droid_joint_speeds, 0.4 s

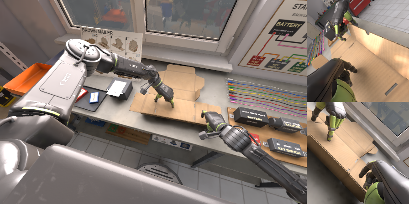R joints 20 51 -52 124 11 -57 51, 423 -162 23, 19 5 -98, 94 29 20, 41, tips 15 8 117, 15 85 118, 6 44 75, -10 40 67, -22 39 60. L joints 89 22 -128 71 -27 40 91, 497 64 14, 1 -2 -100, 13 99 -2, 67, tips 17 11 122, 15 -97 125, 6 -44 74, -10 -40 66, -22 -39 60. Torso joints 395. Base. Head 16 54. Camera 89 20 594, 56 16 -81, 28 -96 0

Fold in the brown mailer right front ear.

[0.00, 0.00, 0.00, 0.00, 0.00, 0.00, 0.00, 0.57, 0.000, 0.000, 0.000, 0.000, 0.000, 0.000, 0.000, 0.000, 0.000, 0.000, 0.000, 0.000, 0.000, 0.000, 0.000, 0.00, 0.00, 0.00, 0.00, 0.00, 0.00, 0.00, 0.46, -0.003, -0.002, -0.001, 0.002, 0.006, 0.000, 0.000, 0.000, 0.000, 0.000, 0.000, 0.000, 0.000, 0.000, 0.000, 0.000, 0.000, 0.000, 0.000, 0.00, 0.00]
